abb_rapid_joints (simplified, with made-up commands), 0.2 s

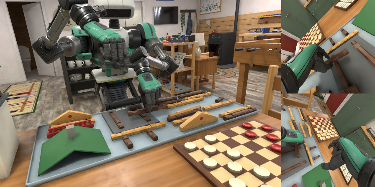R joints 99 34 -54 66 80 -81 -11, 685 -185 243, -1 1 -100, 78 62 0, 42, tips 15 8 125, 15 86 126, 6 44 74, -10 40 66, -22 39 59. L joints 70 5 -55 83 18 -89 51, 621 -53 57, 2 0 -100, -100 3 -2, 6, tips 15 -32 124, 16 -61 126, 7 -45 63, -10 -43 55, -22 -42 51. Torso joints 153. Base. Camera 1216 -326 340, -88 36 -32, 40 91 -6
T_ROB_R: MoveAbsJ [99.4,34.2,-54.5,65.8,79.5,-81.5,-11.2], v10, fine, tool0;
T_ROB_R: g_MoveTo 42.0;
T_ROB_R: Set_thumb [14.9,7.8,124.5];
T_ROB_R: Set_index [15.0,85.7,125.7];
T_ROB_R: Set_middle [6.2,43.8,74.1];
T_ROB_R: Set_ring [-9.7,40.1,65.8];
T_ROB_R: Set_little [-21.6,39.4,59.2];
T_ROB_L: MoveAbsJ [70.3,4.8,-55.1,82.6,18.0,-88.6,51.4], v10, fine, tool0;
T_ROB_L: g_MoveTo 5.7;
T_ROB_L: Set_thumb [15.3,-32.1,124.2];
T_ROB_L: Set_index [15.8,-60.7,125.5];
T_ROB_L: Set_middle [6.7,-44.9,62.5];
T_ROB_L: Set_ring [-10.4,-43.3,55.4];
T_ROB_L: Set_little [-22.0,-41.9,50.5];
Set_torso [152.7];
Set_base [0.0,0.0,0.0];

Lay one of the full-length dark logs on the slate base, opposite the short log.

T_ROB_R: MoveAbsJ [101.4,33.1,-54.8,62.6,78.0,-81.5,-10.2], v100, fine, tool0;
T_ROB_R: g_MoveTo 41.9;
T_ROB_R: Set_thumb [14.8,8.1,124.5];
T_ROB_R: Set_index [14.3,85.7,125.6];
T_ROB_R: Set_middle [6.2,43.8,73.6];
T_ROB_R: Set_ring [-9.7,40.0,65.4];
T_ROB_R: Set_little [-21.3,39.3,58.6];
T_ROB_L: MoveAbsJ [74.5,-2.3,-59.9,73.0,17.7,-86.4,56.7], v300, fine, tool0;
T_ROB_L: g_MoveTo 0.0;
T_ROB_L: Set_thumb [16.2,-40.5,121.9];
T_ROB_L: Set_index [17.2,-53.0,123.1];
T_ROB_L: Set_middle [6.6,-45.0,62.5];
T_ROB_L: Set_ring [-10.6,-43.6,55.3];
T_ROB_L: Set_little [-21.6,-41.9,50.4];
Set_base [0.1,-0.2,0.0];
